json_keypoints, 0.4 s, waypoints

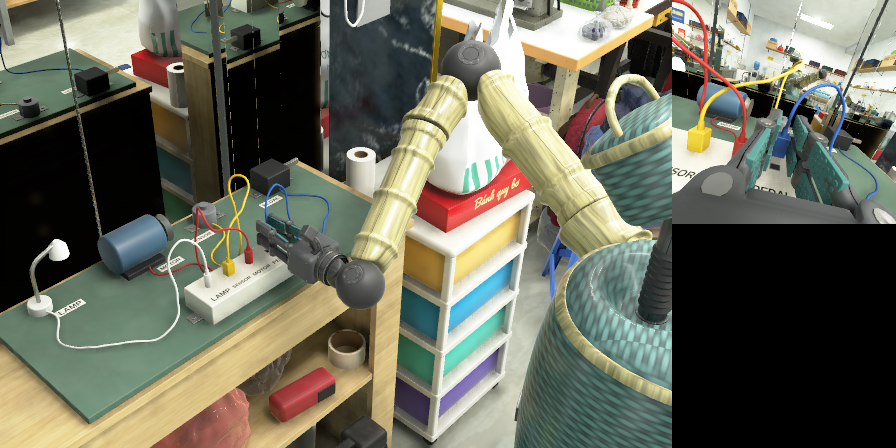R 733 -170 112, 94 -34 -1, -34 -94 0, 17. Base. Camera 95 990 1059, 32 -75 -58, -92 -40 1
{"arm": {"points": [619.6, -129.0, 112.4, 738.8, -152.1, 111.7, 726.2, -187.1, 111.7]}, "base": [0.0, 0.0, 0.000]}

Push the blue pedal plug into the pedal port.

{"arm": {"points": [619.6, -131.6, 106.7, 735.9, -162.7, 104.7, 729.0, -181.9, 104.8]}, "base": [-0.7, 0.0, 0.000]}
